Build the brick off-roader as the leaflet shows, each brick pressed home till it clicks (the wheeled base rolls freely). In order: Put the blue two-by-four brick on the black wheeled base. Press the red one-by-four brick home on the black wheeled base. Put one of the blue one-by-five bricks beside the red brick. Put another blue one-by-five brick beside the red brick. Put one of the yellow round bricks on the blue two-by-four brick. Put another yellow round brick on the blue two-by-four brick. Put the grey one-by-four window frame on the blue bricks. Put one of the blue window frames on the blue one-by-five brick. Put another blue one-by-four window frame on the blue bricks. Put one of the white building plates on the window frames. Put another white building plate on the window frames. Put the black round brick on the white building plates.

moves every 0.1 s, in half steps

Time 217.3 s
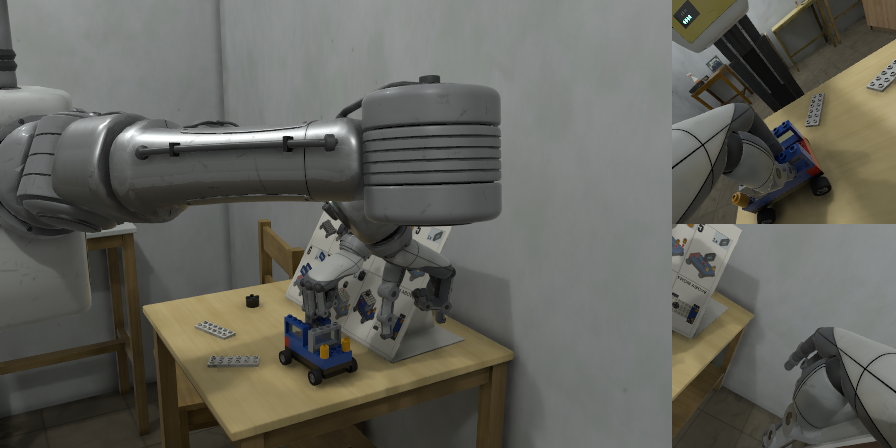C514 R526593466496600508589500546056t511502634i516600636m507547580r489543571e513518367 L491624536493600494579509561000t518454633i518443635m507451568r489453560e439544568

L497498501t500501500i500501500
Li500499500
hold
Lt500500499i500500499
Li500500499
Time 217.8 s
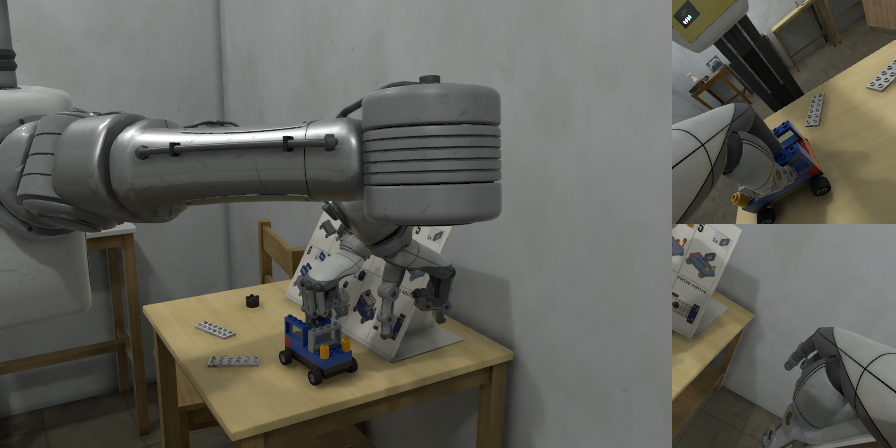C514 R526593466496600508589500546056t511502634i516600636m507547580r489543571e513518367 L491624536493600494579509561000t517457634i518441635m507451568r489453560e439544568

L496488500t499505500i499496500m500500501r500500501
L496474500t498510500i498490500m500499504r500502505
L497456501t498513501i499487501m500502507r500503507
L498444499i499491501m500502508r500503507
L496446498m500502506r500501506e503468504
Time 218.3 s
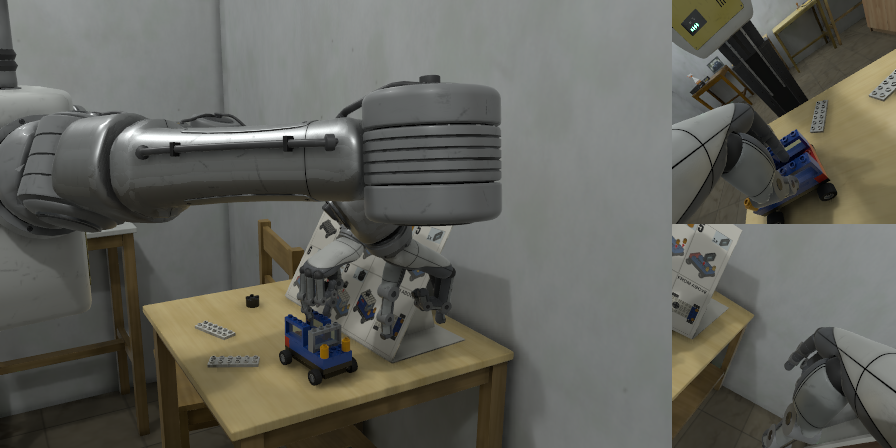C514 R526593466496600508589500546056t511502634i516600636m507547580r489543571e513518367 L491616536494600495579508561013t515470634i517429636m507453575r489457567e438540570

L496464500t500501500m500500502
L497482501m500500502
Lm500500502
Lr500500501
Lm500500502
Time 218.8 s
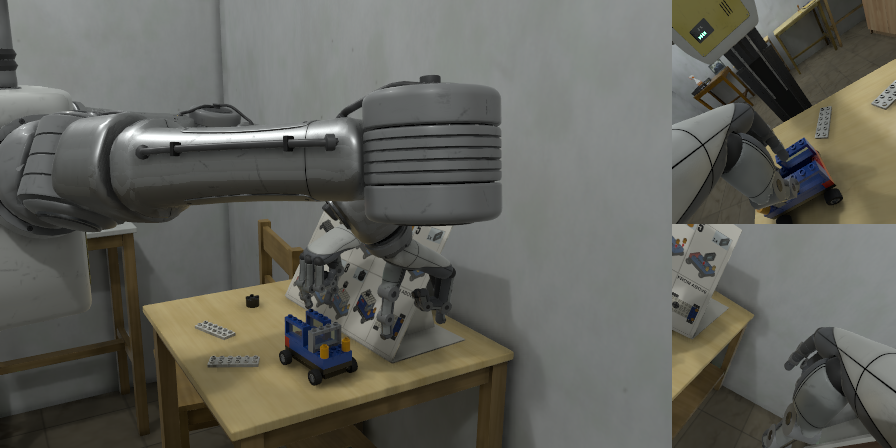C514 R526593466496600508589500546056t511502634i516600636m507547580r489543571e513518367 L491611536493600494579509561014t515471634i516428636m507453578r489457571e438536571

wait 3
Lt499504501i499494501
Lt497516503i499481502
Lt495529501i500470500
Lt495533498i501469497
Lt497524496i501479496
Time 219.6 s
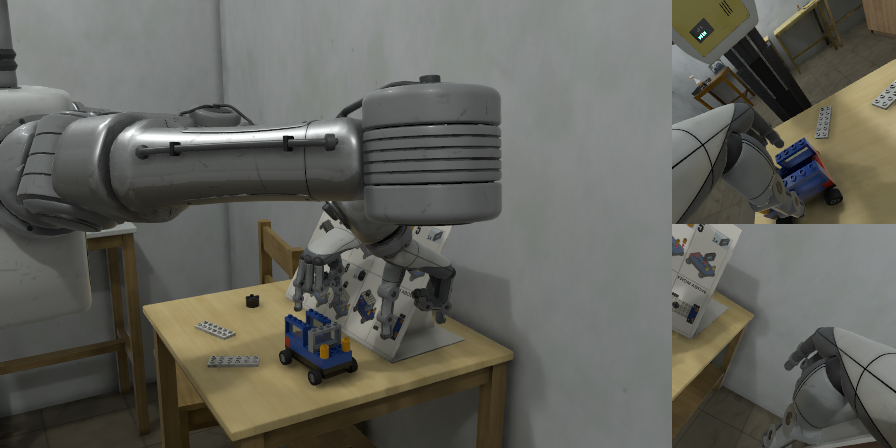C514 R526593466496600508589500546056t511502634i516600636m507547580r489543571e513518367 L491611536493600494579509561057t510498636i516398636m507453580r489457571e438536571

hold
hold
Lt500501500
hold
hold
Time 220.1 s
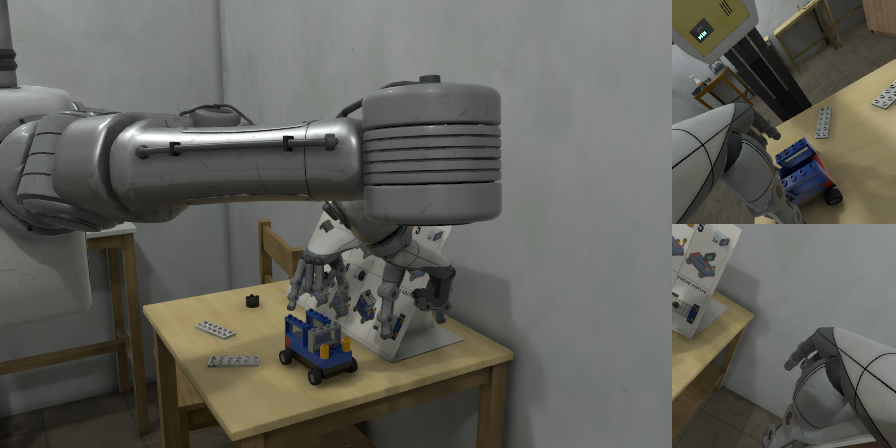C514 R526593466496600508589500546056t511502634i516600636m507547580r489543571e513518367 L491611536493600494579509561074t509510633i516387634m507453580r489457571e438536571

hold
L476492499501490498500t500499500i500504501
L450488496503478499500t501496501i500510502
L421488495503464499500t501493500i500512501
L402492494503454499500t502491500i500512500e408474585
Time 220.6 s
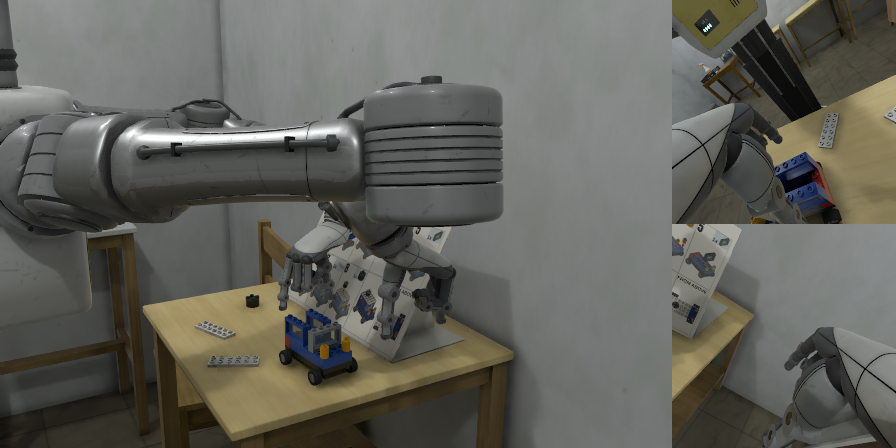C514 R526593466496600508589500546056t511502634i516600636m507547580r489543571e513518367 L483610535495600496569507572065t509506634i516397636m507453580r489457571e429534581

L389504492503446499500t502490500i500511498
L383520491504444500500t502490500i500510495
L390544490503442499500t502490496i500510491
L403566492504442497500t502489493i500509491e400510549
L429578494502446496500t502490490i500509494e425520531
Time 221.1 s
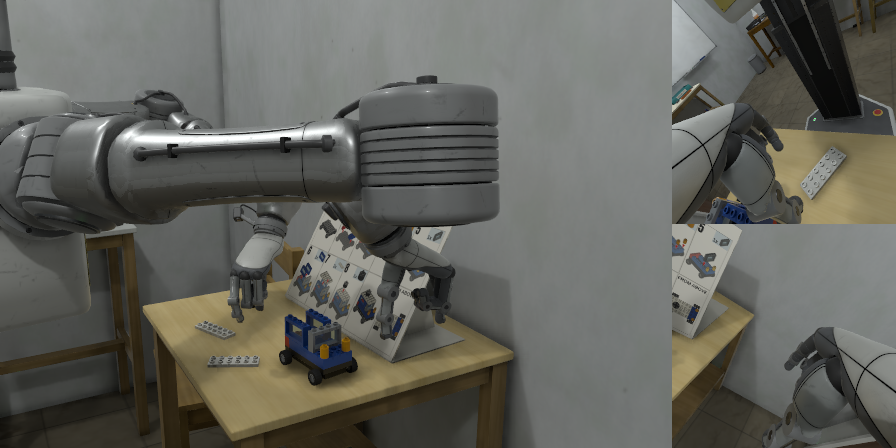C514 R526593466496600508589500546056t511502634i516600636m507547580r489543571e513518366 L458616533498600498531502595041t512490632i517414628m507453580r489457571e401531599

L454580494502454496500t503490492i501510497e453528516
L475568496502464496500t502490495i501510499
L486550497501474498500t502492499i501506500
L494526499501486498500i501505500
Lt501496500
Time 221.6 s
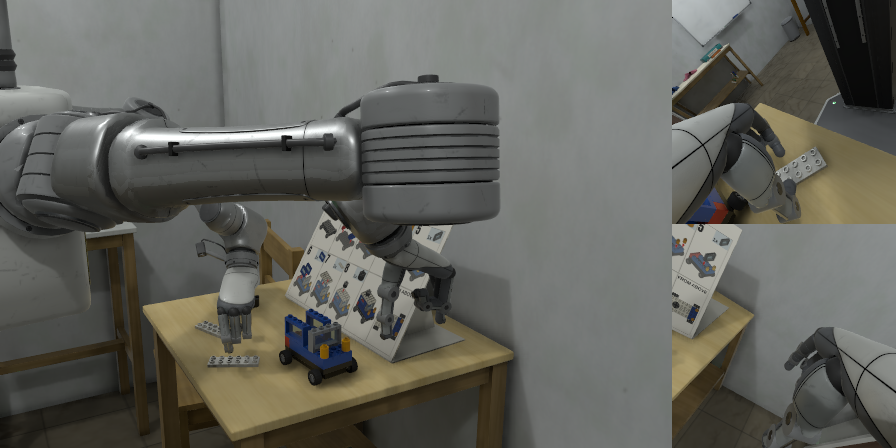C514 R526593466496600508589500546056t511502634i516600636m507547580r489543571e513518367 L450633532499600500498500600019t515476622i518427624m507453580r489457571e393536601

Lt501496500i500503500
Lt501495500
Lt500499500
Lt501495498i501505498m500500499r500500499
L498500499t500498500i500500499m500500501r501500500
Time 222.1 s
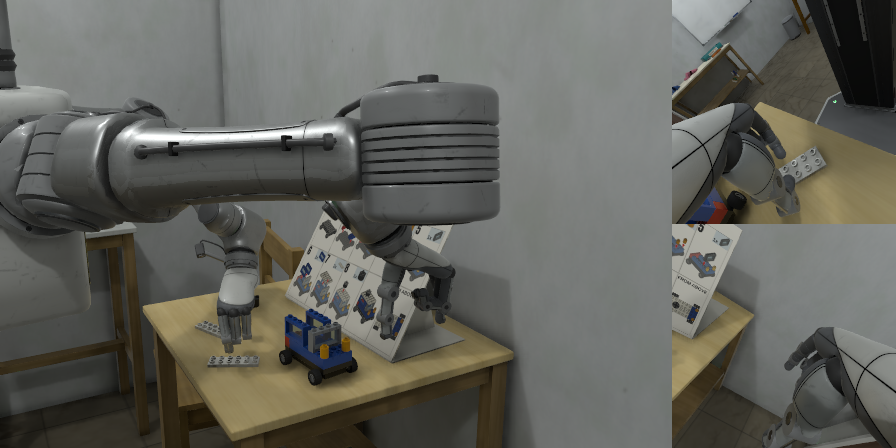C514 R526593466496600508589500546056t511502634i516600636m507547580r489543571e513518367 L450633532500600500497500600012t516470622i518431623m507453580r489457571e393536601

Li500499500m500500501
hold
hold
L505512496r499500500
L508524493
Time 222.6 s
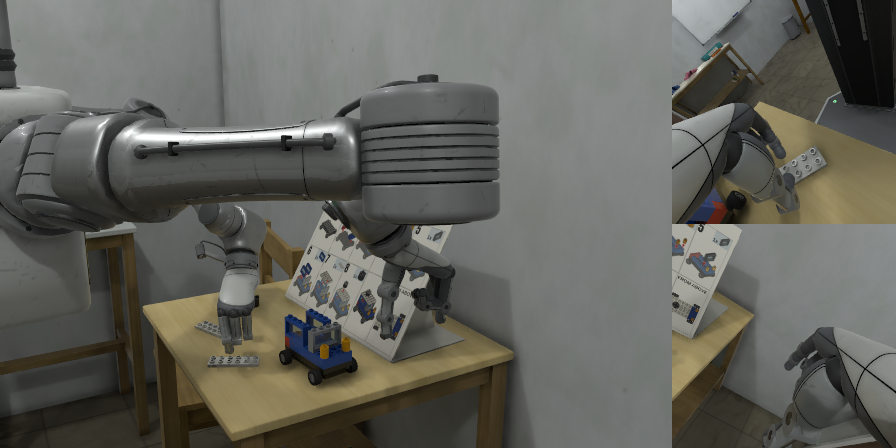C514 R526593466496600508589500546056t511502634i516600636m507547580r489543571e513518367 L450634532500600500497500600011t516469623i518431623m507453580r490457571e394537601

L505526496
L500518500
L498510499
L498504499
L497502501
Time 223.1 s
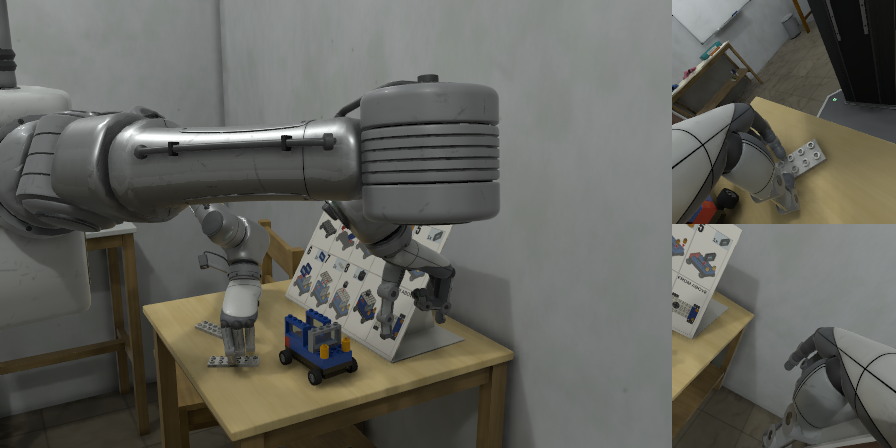C514 R526593466496600508589500546056t511502634i516600636m507547580r489543571e513518367 L451639531500600500498500600011t516469623i518431623m507453580r489457571e395541600

L497500501
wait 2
L498500499t501496500i500503501
L498502499t501494500i500504501
Li500504501
L497500501t500498499i500501500
Lt501495498i501504498m500500499r500500499
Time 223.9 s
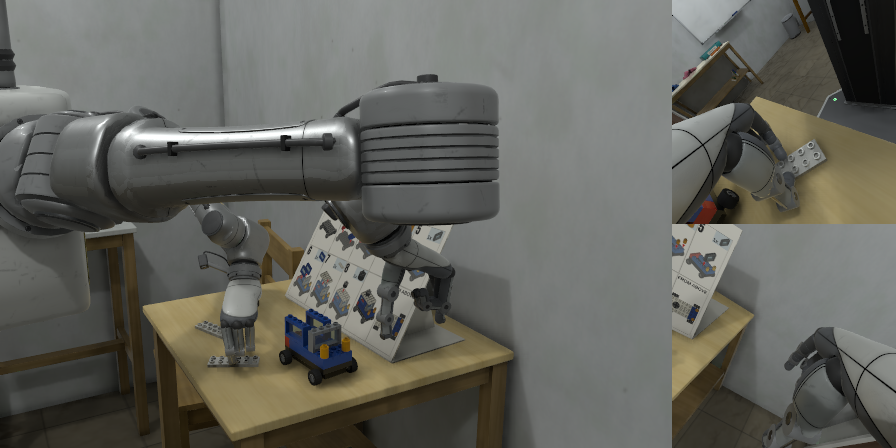C514 R526593466496600508589500546056t511502634i516600636m507547580r489543571e513518367 L451639531500600500497500600008t517467623i518432624m507453580r489457571e395541600

Lt501491497i501508497m500500497r500500497
Lt501489496i502510495m500500496
L498498499t501489496r500500497
L498480499500506500500t501489496m500500497r500500497
L500458500500514500500t501493498i501506498m500500497r500500497e509474500
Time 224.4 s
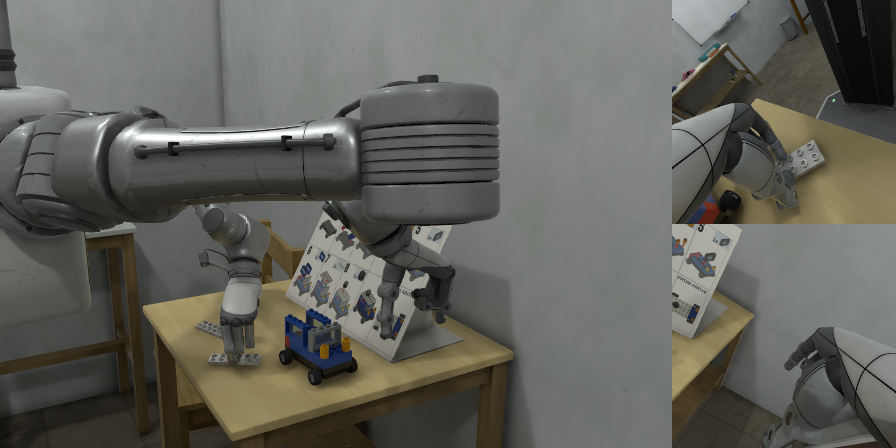C514 R526593466496600508589500546056t511502634i516600636m507547580r489543571e513518367 L451636531500600500500500600005t517465622i519434623m507453575r489457567e395540600

L507434499500526500500t500496499i500503499m500500497r500499497e520462497
L518418496500536500500t500495499i500504499m500500497r500499497e531458492
L535406494500546500500t500494498i501505498m500500497r500499497e550460481
L552406491499550502500t500493498i501507497m500500497r500499497e569462471
L569416489499552502500t500493498m500500497
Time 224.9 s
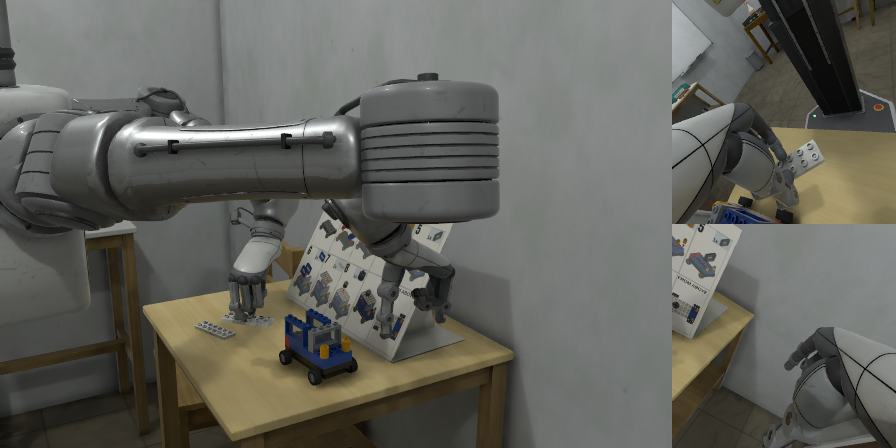C514 R526593466496600508589500546056t511502634i516600636m507547580r489543571e513517367 L460615530501600500536500593005t517464622i518434623m507453571r489455562e405529597

L582428486501552503500t500492497i501509496m500499498r500499498
L592450485502552501500t501491497i502509496m500499498r500498499
L596474485502552501500t501491497
L581508488500546500500t501491497m500499499
L559532490500538500500t500491497e574530428
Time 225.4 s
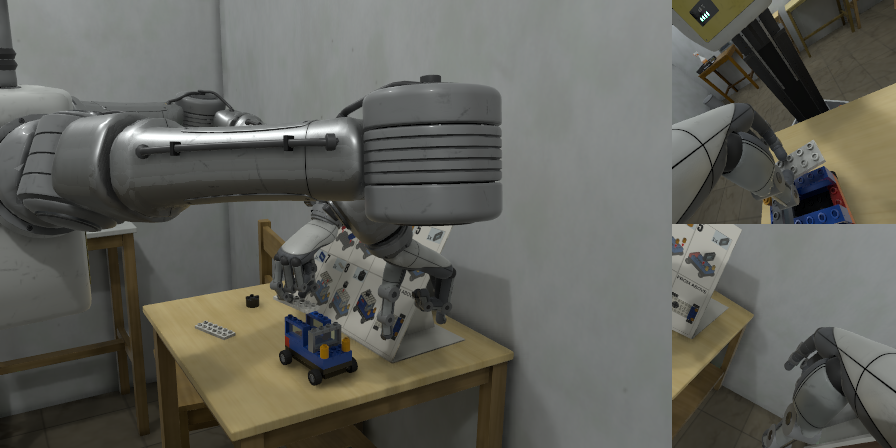C514 R527593466496600508589500546056t511502634i516600636m507547580r489543571e513517367 L481607527500600499570501571006t517464622i519434623m507452568r489453560e429530580

L530542495501526498500t500491497
L510534498503516499500t500491497
L499520502503508499500t500492497i501508496
Lt500495498i500505498
L497500501t500496499i500504499m500500501r500501500
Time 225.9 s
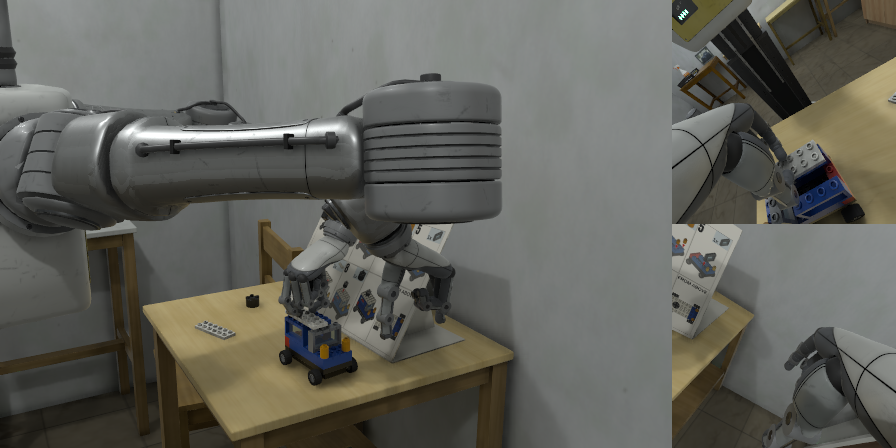C514 R526593466496600508589500546056t511502634i516600636m507547580r489543571e513517367 L485615526499600500580500561006t517465622i518434623m507451568r489453560e435535574

Lt500496499i501504498r500501501
Lt500496499i501505498
L496500503
L496502503497500501500t500495498
L495502502t500495498
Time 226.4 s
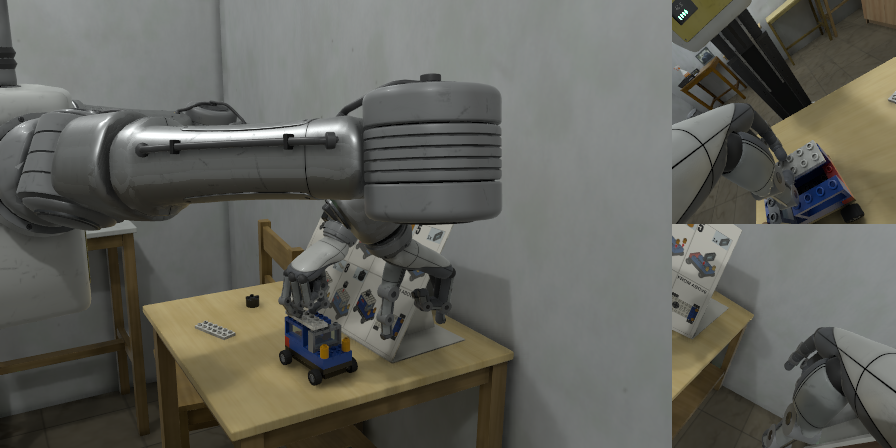C514 R526593466496600508589500546056t511502634i516600636m507547580r489543571e513517367 L485615527499600499580501561006t517465622i518434623m507451569r489454561e435535574

L496502500499500502500t500495498
Lt500495498r500500499
L497502501t500494498i501506497m500500499
Lt500494498
L496500500t500494498
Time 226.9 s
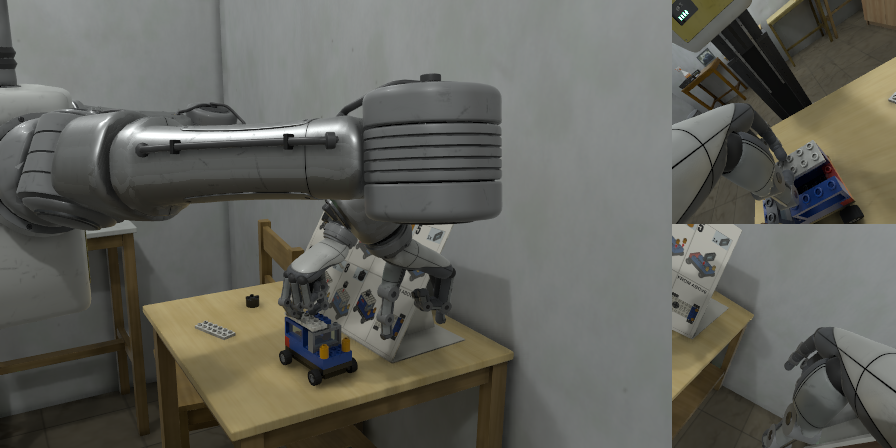C514 R526593466496600508589500546056t511502634i516600636m507547580r489543571e513517367 L485616527498600499580502561006t517465622i518434623m507451568r489454561e435536573

L497500501t500494498r500499500
L499500502t500493498
Lt500493498i501507497
L498500499t500492498i501508497
Lt500491497i501509496
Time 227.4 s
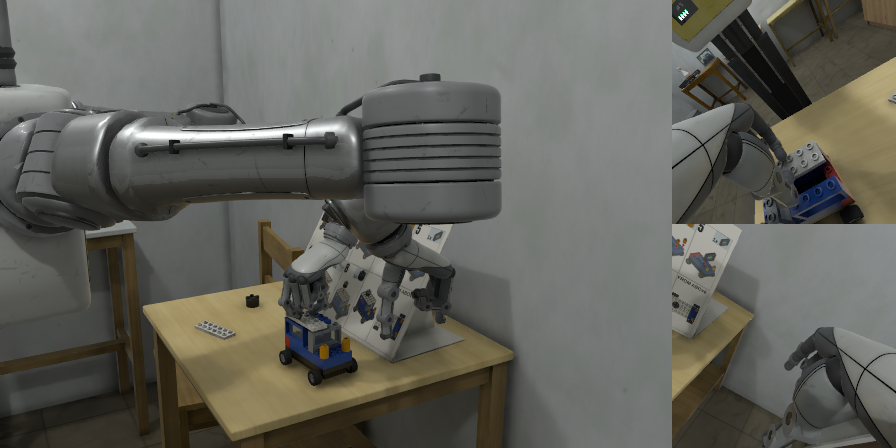C514 R526593466496600508589500546056t511502634i516600636m507547580r489543571e513517367 L485616527498600499580502561006t517465622i518434623m507451568r489453561e435536573

Lt501491497i502509496
Lt501491497
Lt500491497
L497502501t500491497
L497510501t500491497
L497520501t500491497
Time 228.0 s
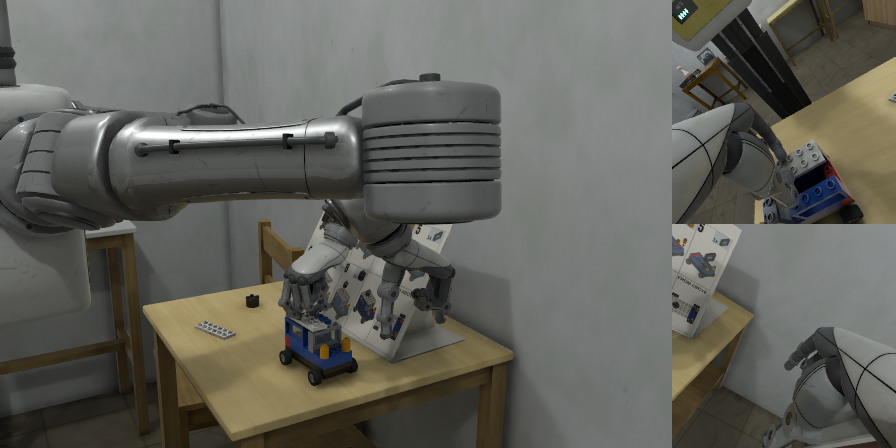C514 R526593466496600508589500546056t511502634i516600636m507547580r489543571e513517367 L485616527498600499579502561006t517465622i519434623m507451568r489453561e435536573

L496526500t500491497
L496530500t500490497
L496530503
L496532503
hold
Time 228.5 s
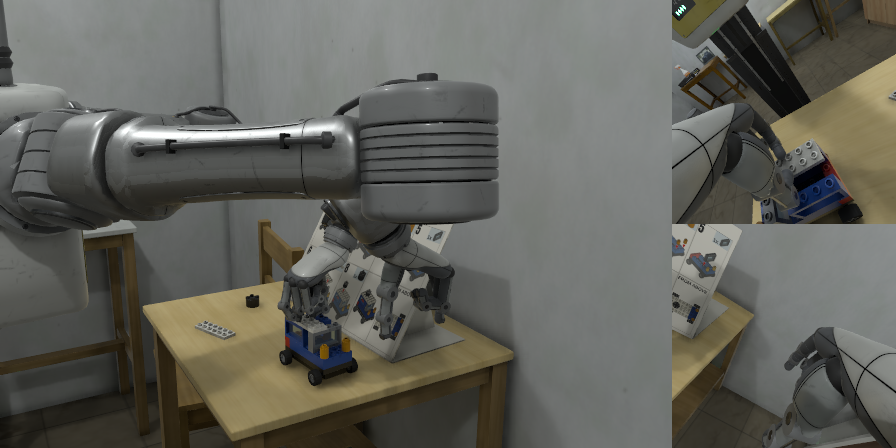C514 R526593466496600508589499546056t511502634i516600636m507547580r489543571e514517367 L485618526499600500579501561007t517465620i519433621m507451568r489453561e436538573

L496528503
L496512503
L496498503e499494502
L496496500
hold
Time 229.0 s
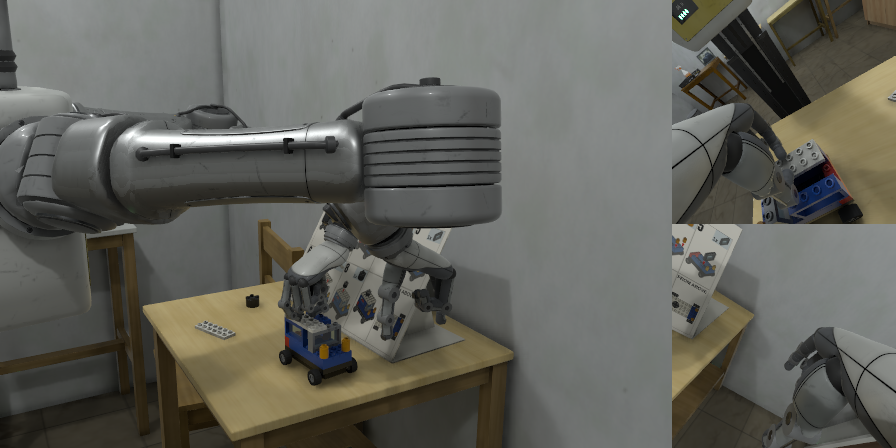C514 R527593466496600508589500546056t511502634i516600636m507547580r489543571e513518367 L485617527498600500579502561006t517464622i519433623m507451568r489453561e436537573

L496498500
hold
hold
Lt501490496
Lt501490496
Lt500495498i500505498
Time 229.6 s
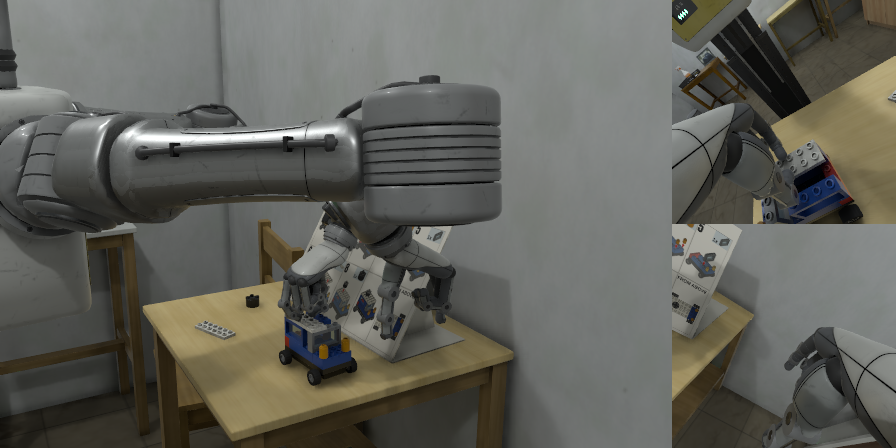C514 R526593466496600508589500546056t511502634i516600636m507547580r489543571e513518367 L485617527498600500579502561006t517464622i519433623m507451568r489453561e435536573

L498498499t500500501i500501500
Lt500501500i500499500
hold
L497500501t500502500i500498500
Lt500502500i500498500m500500501
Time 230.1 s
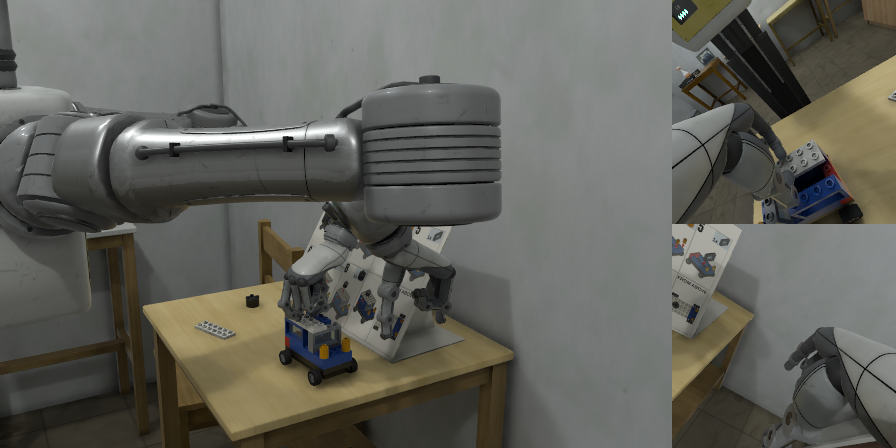C514 R526593466496600508589500546056t511502634i516600636m507547580r489543571e513518367 L485617527498600499580502561007t517465622i519432623m507451568r489453561e436536573

Lt499507500i499495500m500501503r500501503
Lt498511500i498491500m500501507r500501505
Lt497515499i498489500m500502508r500501506
Lt499509500m500500507r500501505
L496496500t500503500m500500505r500502505
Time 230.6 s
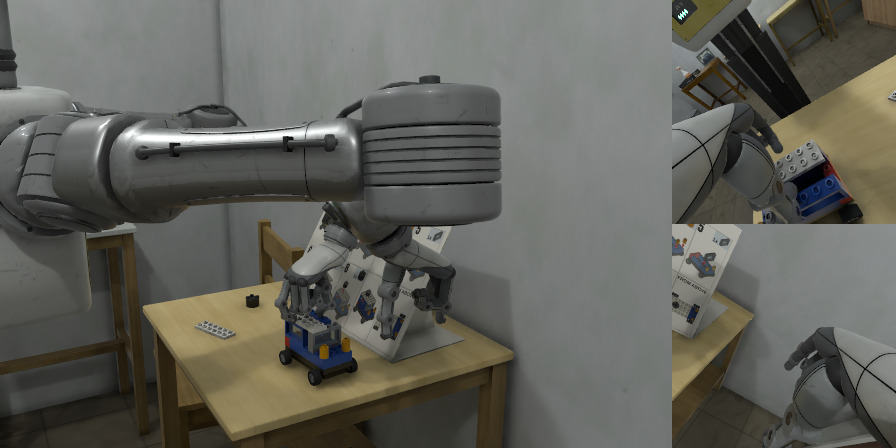C514 R526593466496600508589500546056t511502634i516600636m507547580r489543571e513518367 L485617527498600499580502561027t515480622i517420623m507453577r489455568e436536573

L496492500r500502504
L497488501
L497484501
L497482501m500500501
L497482501
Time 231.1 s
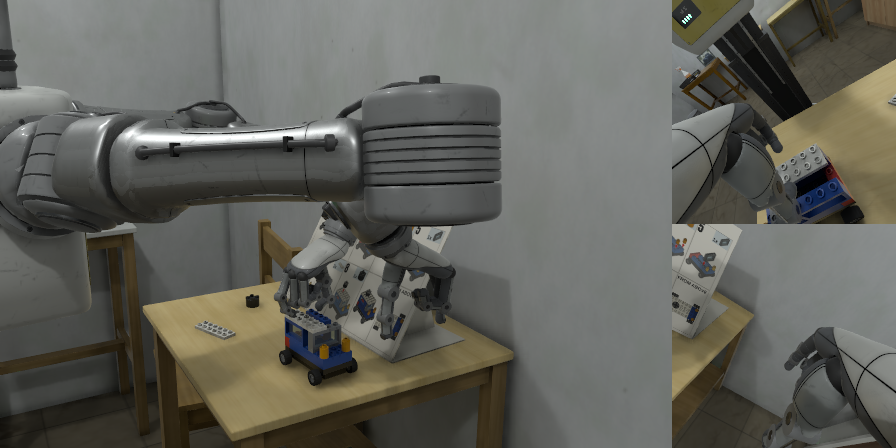C514 R526593466496600508589500546056t511502634i516600636m507547580r489543571e513518367 L485614527498600500580501561026t515479622i517419623m507453580r489457571e435535574

L498486499
hold
hold
hold
L486484509500498500500t500497500i500503500
L474472520500496500500t501493500i501507500
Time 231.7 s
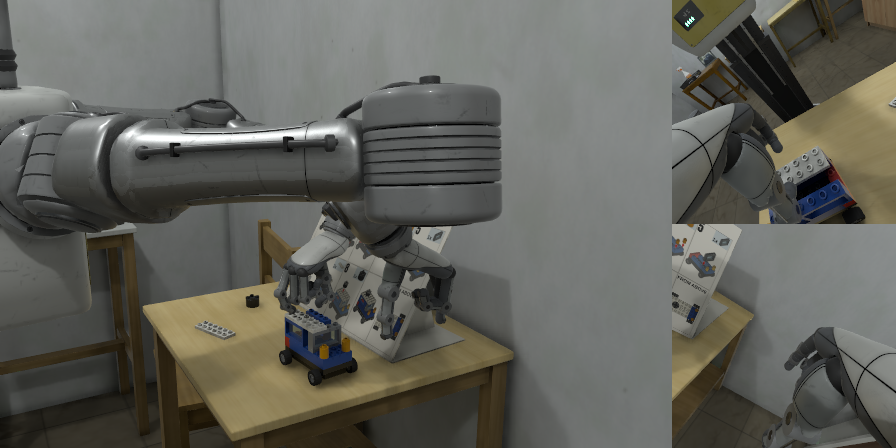C514 R526593466496600508589500546056t511502634i516600636m507547580r489543571e513518367 L485612527498600500579502561026t515478622i517420623m507453580r489457571e434533575

L453476538501494498500t501490500i501509500e459474544
L434490553500492500500t500497500i500503500e441480557
L418502565500490500500t501488497i502512496m500500497r500500498e426488563
L411512571500490500500t500499500i500502500m499500500r500500501e418498561
L410520572500490500500t500496499i500504499r500500501e412498560
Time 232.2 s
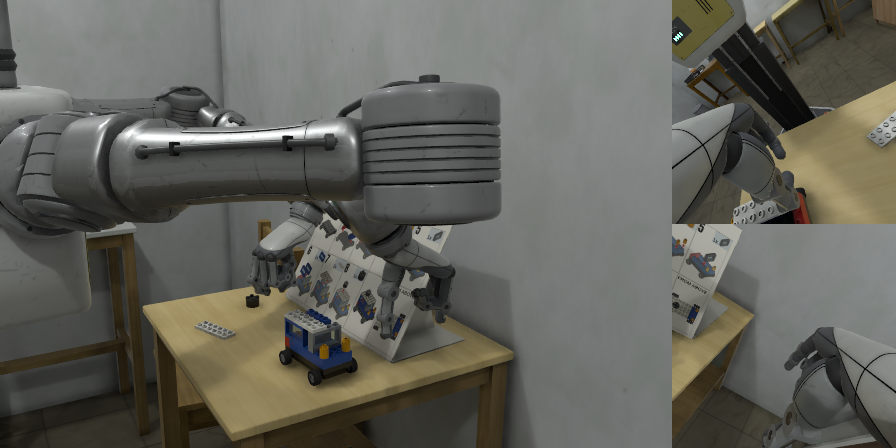C514 R526593466496600508589500546056t511502634i516600636m507547580r489543571e513518367 L470609539499600500575500566008t517467621i518432621m507453579r489457570e417528590

L413524572500490500500t501488497i502511497m500500498r500500498
L414530570500490500500t500501501i500499501m500500501r501500500
L415538568499490502500r500500501
L417544567499490502500r500500502e421512531
L422550563502490501500e432510523
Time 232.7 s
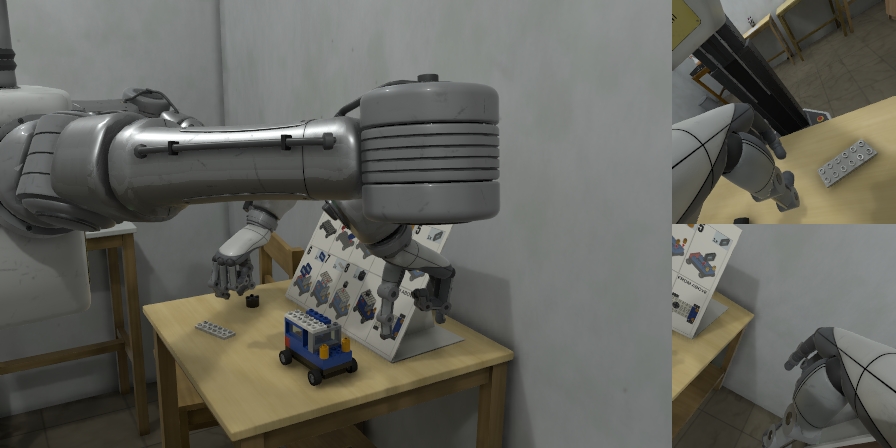C514 R526593466496600508589500546056t511502634i516600636m507547580r489543571e513518366 L446619559500600499568501573009t517467622i518431623m507453580r489457571e393530602

L435556551503492499500
L449558541501494498500
L469552524500494500500
L483540511
L494522503
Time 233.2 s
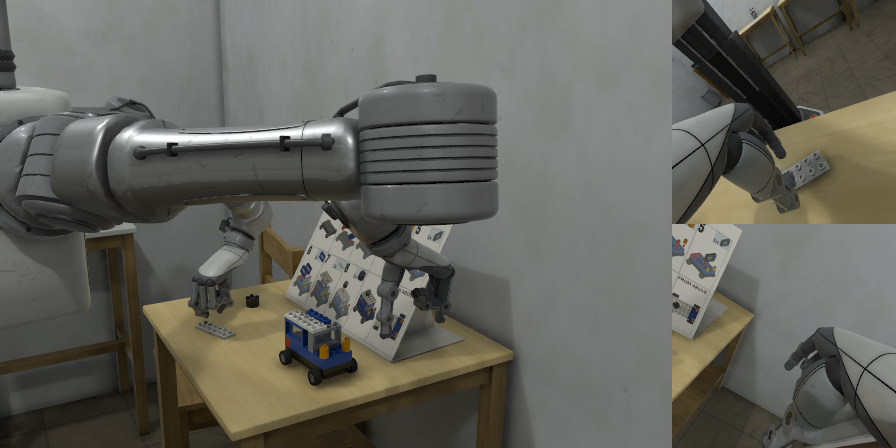C514 R526593466496600508589500546056t511502634i516600636m507547580r489543571e513518366 L435633569500600500564500577010t517468622i518431623m507453580r489457571e383536604

hold
hold
hold
hold
L505512496
L508524493
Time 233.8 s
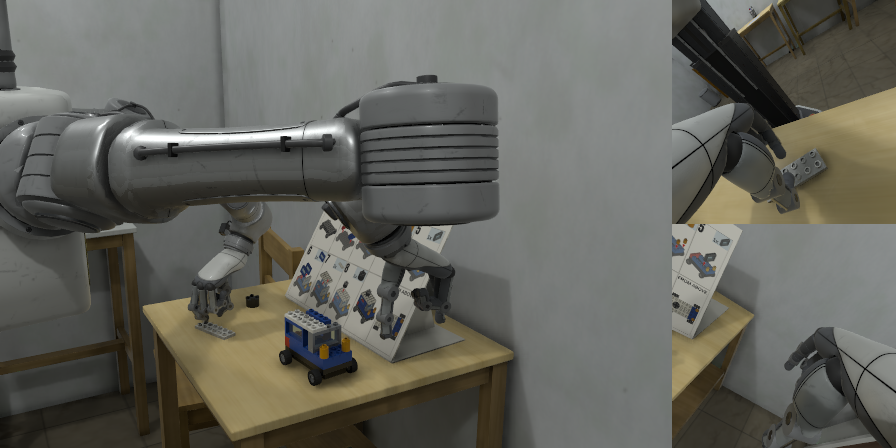C514 R526593466496600508589500546056t511502634i516600636m507547580r489543571e513518367 L435634569500600500564500577010t517468622i518431623m507453580r489457571e384537604

L507524495
L501516498
L498510499
L498506499
L498502499
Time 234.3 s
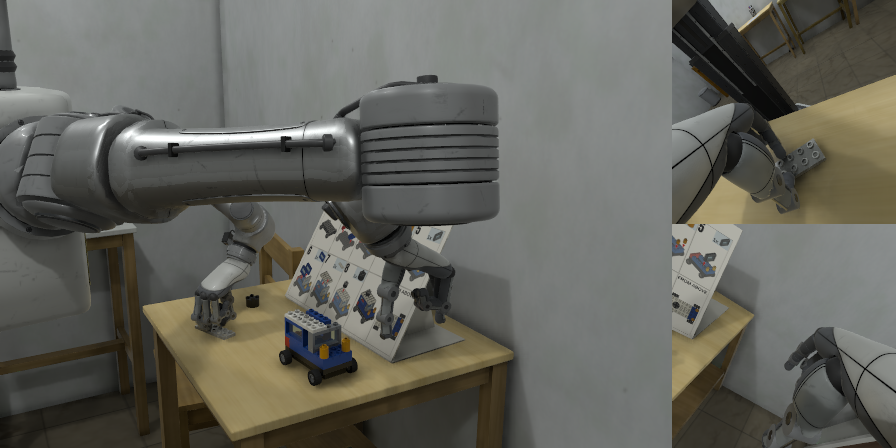C514 R526593466496600508589500546056t511502634i516600636m507547580r489543571e513518367 L436639568500600500564500577010t517468622i518431623m507453580r489457571e386541603

Le505498498
hold
hold
Lt500498500i499501500
L498500499t501495500i500504500
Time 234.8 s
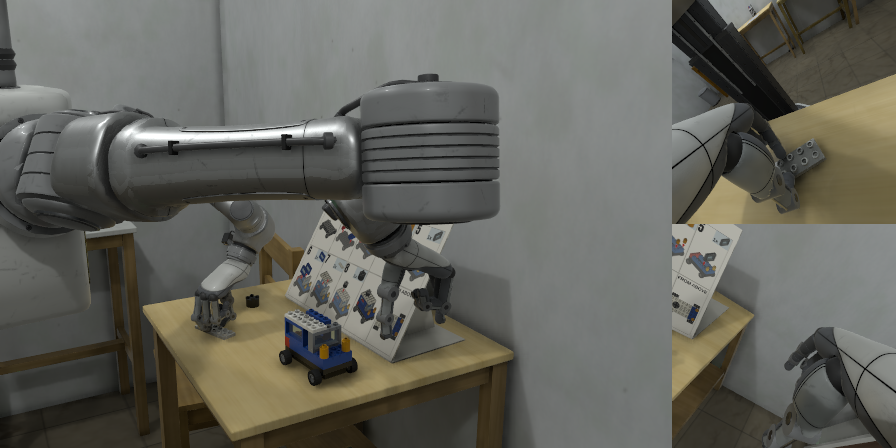C514 R526593466496600508589500546056t511502634i516600636m507547580r489543571e513517367 L436639568500600500564500577010t517468622i518431623m507453580r489457571e386540603

hold
Lt500498500i500502501
L497498501t500496499i500503499m500500499r500500499
Lt501492497i501506497m500500497r500500497
Lt501490496i502509495m500500496
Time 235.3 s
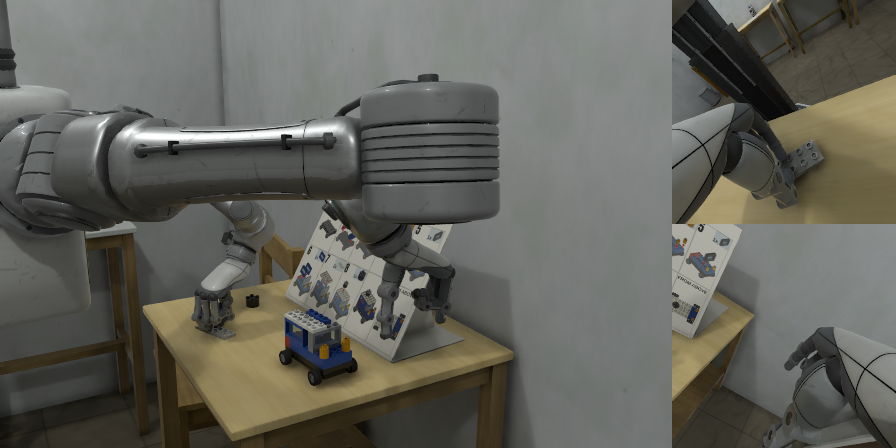C514 R526593466496600508589500546056t511502634i516600636m507547580r489543571e513518367 L436639568500600500564500577005t517464622i518433623m507453578r489457569e386540603

L498496499t501491497i502508497m500500496r500500497
L502476496t501494499i501505499m500500497r500500497
L507452495500502500500t500496499m500500497r500500497
L523432483500506500500m500500497r500500497e522464498
L544422469500508500500m500500497r500499497e540462492
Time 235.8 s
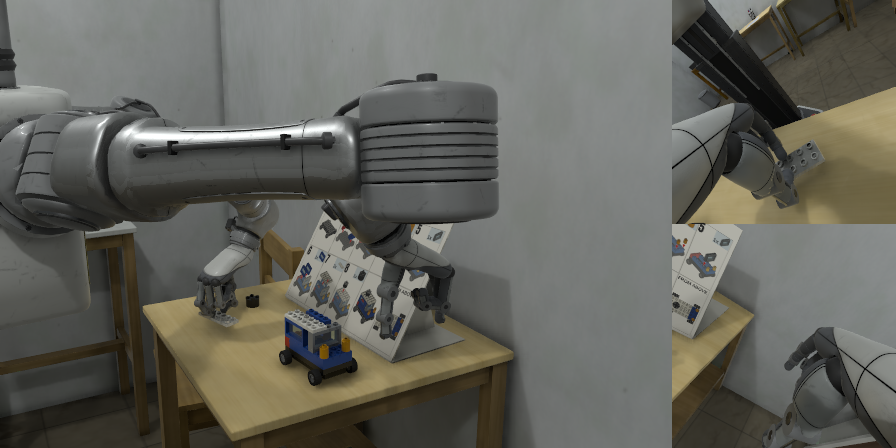C514 R526593466496600508589500546056t511502634i516600636m507547580r489543571e513518367 L439629566500600500566500575005t517464622i519433624m507453573r489456565e387535603

L567424454500510500500t501495498m500500497e563468483
L581434445500510500500t501493498i501506497m500499497r500499498
L588444440499512502500t501495498r500499498
L592452437500512500500i500504498m500499499
L595462435500510500500i500505498e599494448
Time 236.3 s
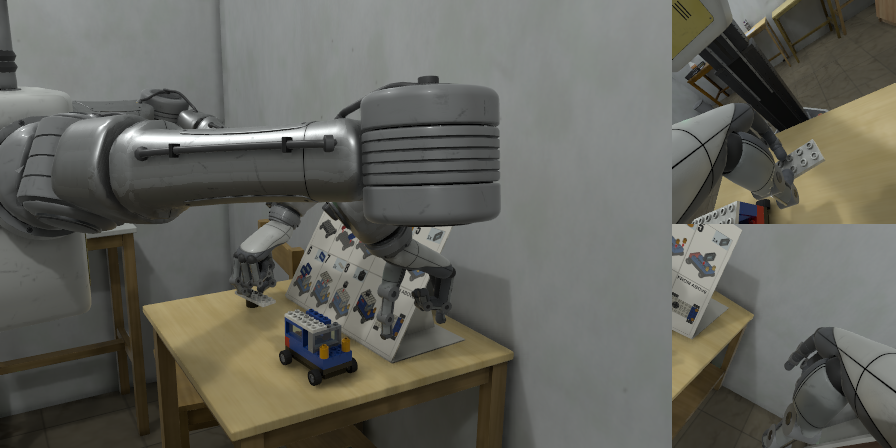C514 R526593466496600508589500546056t511502634i516600636m507547580r489543571e513518367 L459614553500600500572500569005t517464622i518433624m507452569r489455562e407530596

L596468433500510500500e602494439
L598476434501512498500e600502430
L595484435501512498500i501505498m500500501r500500501e595514423
L587494442499510497500e583520424
L573504450499508497500t501494498i501506497m501500500r500499500e569522428
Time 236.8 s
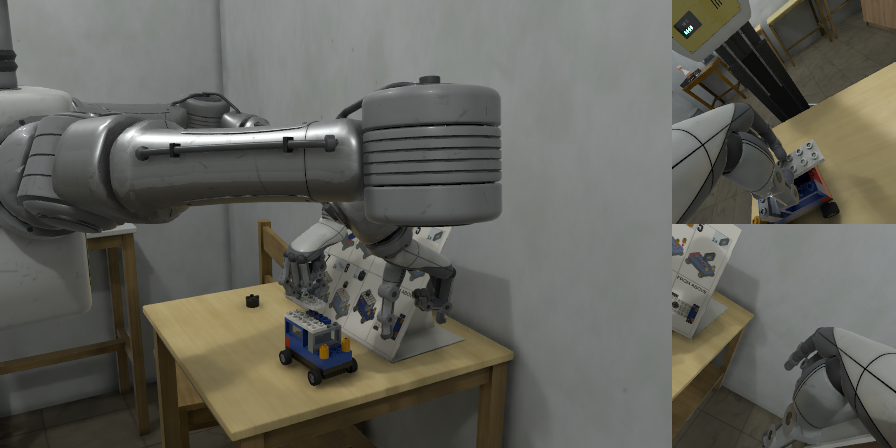C514 R526593466496600508589500546056t511502634i516600636m507547580r489543571e513518367 L487609534499600500579501561005t517464622i518433624m507452570r489455562e432531578

L546518468i501507497m500500499r500499499e549520445
L523522483501502498500t501492498i502508497m500499498r500499498e528518465
L506516497501502498500t501491497i502509496e511516483
Lt501492498i501508497
L497500501t500495499i500505498
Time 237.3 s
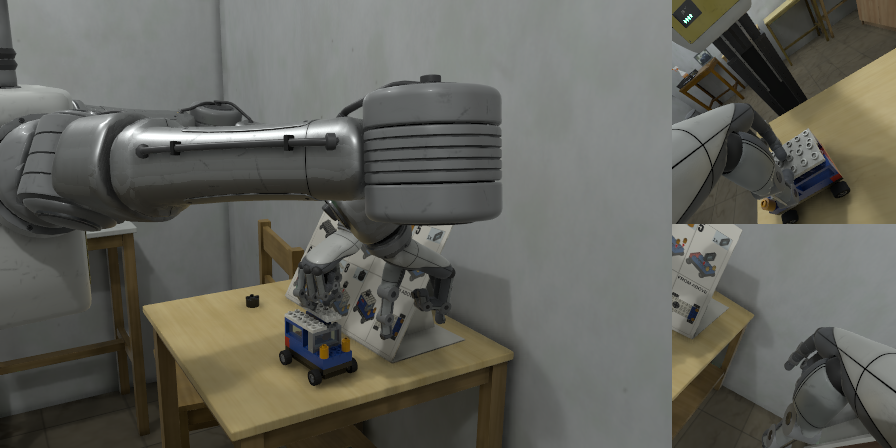C514 R526593466496600508589500546056t511502634i516600636m507547580r489543571e513517367 L492613531500600500580500559006t517464622i519433624m507451568r489453560e438535570

Lt500496499m500501501r500500501
hold
L496500503499500502500r500501502
Lm500500501
L496506503497500501500
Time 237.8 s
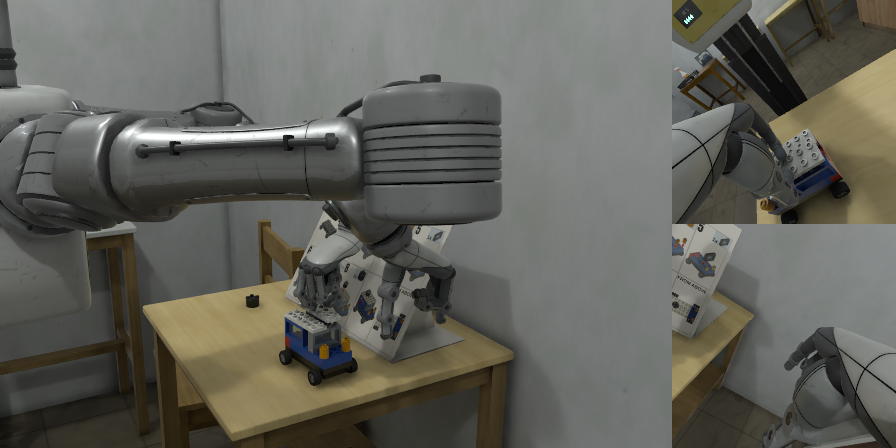C514 R526593466496600508589500546056t511502634i516600636m507547580r489543571e513517367 L492613531499600500580501559005t517464623i518433624m507452570r489454562e438535570

L497510501
L497508501
L497504501
L497504501
hold
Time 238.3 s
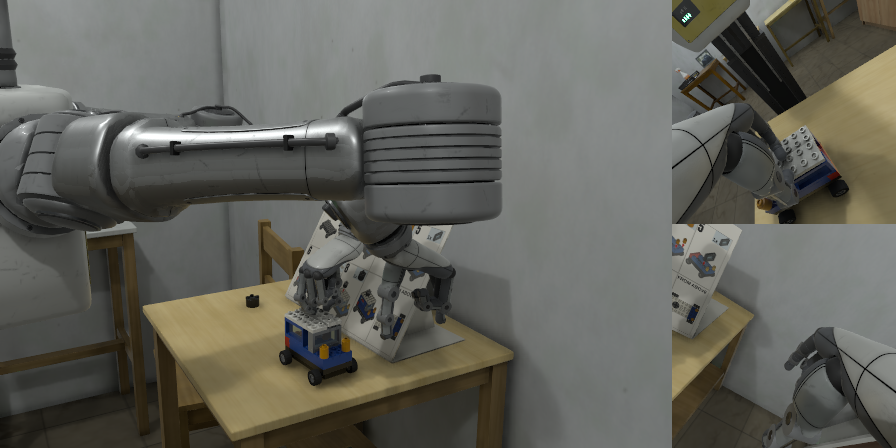C514 R526593466496600508589500546056t511502634i516600636m507547580r489543571e513517367 L492616531499600499580502559005t517464623i518433624m507452570r489454562e438537570

L497502501
hold
Lt501495498
L496500500t501494498i501506498r500500499
Li501507497m500500499r500499499
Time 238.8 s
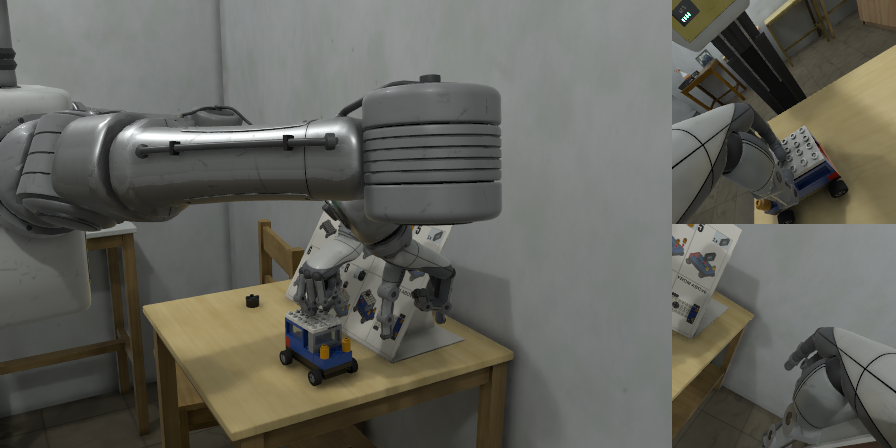C514 R526593466496600508589500546056t511502634i516600636m507547580r489543571e513517367 L492616531499600499580501559005t517464622i518433624m507452570r489454562e438537569

L497500501i501506497m500500498r500499498
Li501507497
Li501506497
Lt501495498i501505498
Lt501496498m500500501r500500501
L497502501
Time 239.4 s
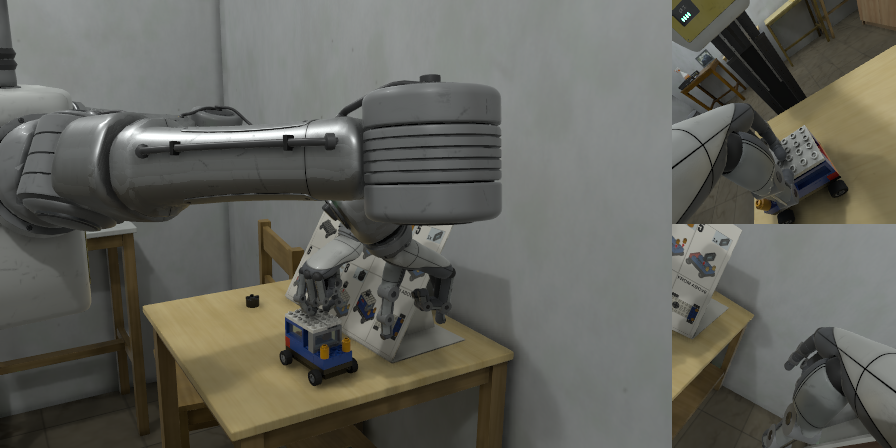C514 R526593466496600508589500546056t511502634i516600636m507547580r489543571e513517367 L492616531499600499580502559005t517464622i518433624m507452568r489453561e438537569

L497510501m500500502r500501501
L497518501r500501501
L497524501t500495500i501506498
L497528501t500494500i501507498m500500499r500499499
L497530501t500492499i501508498
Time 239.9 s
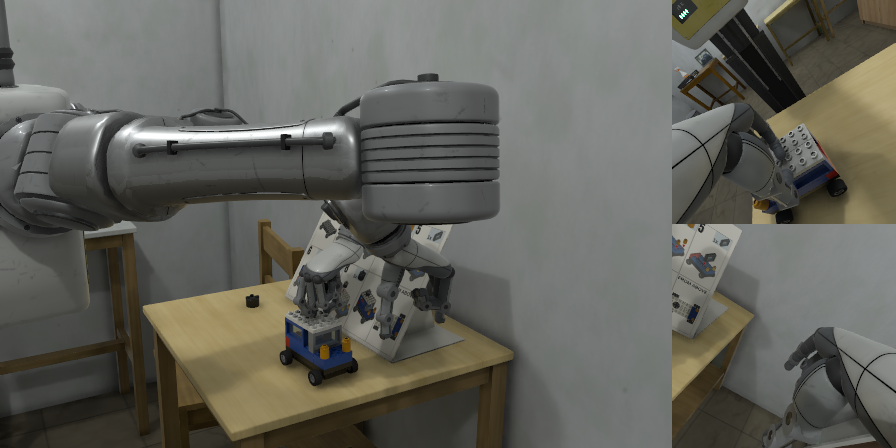C514 R526593466496600508589499546056t511502634i516600636m507547580r489543571e513517367 L492617531499600499580501559006t517464621i518433622m507452570r489454562e439539569

L497532501t501491499i502509498m500499498
L496532503500500500500t501490498i502510498
L495528502t501490499
L495512502t501490499e504504497
L496496503t501490499e505494498
